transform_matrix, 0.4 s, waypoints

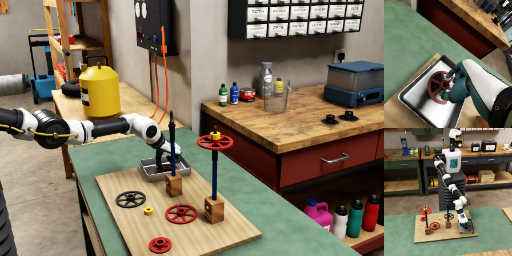R 718 -89 46, 0 17 -99, 100 0 0, 25, tips 15 18 124, 15 72 125, 6 43 74, -9 40 66, -21 39 59. Base. Camera 129 -1136 650, 52 78 -35, 83 -56 -1
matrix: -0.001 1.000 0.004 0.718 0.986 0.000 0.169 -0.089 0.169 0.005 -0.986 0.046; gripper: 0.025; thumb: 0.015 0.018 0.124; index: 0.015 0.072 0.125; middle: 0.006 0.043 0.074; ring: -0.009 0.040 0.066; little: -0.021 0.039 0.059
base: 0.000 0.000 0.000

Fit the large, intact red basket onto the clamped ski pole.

matrix: -0.115 0.993 -0.012 0.593 0.988 0.116 0.103 -0.163 0.104 0.000 -0.995 0.105; gripper: 0.024; thumb: 0.015 0.020 0.124; index: 0.015 0.075 0.125; middle: 0.006 0.044 0.074; ring: -0.010 0.040 0.066; little: -0.021 0.039 0.060
